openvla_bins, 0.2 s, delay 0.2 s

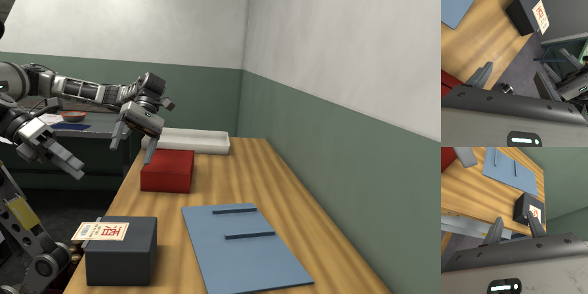R -311 48 673, 79 61 6, 36 -39 -85, 50. L -228 15 799, -18 90 -39, -68 -40 -62, 88. Base. Camera 411, 7 -95 -29

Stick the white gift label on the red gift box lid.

130 141 108 101 96 117 116 128 128 128 128 128 128 205 128 128 128
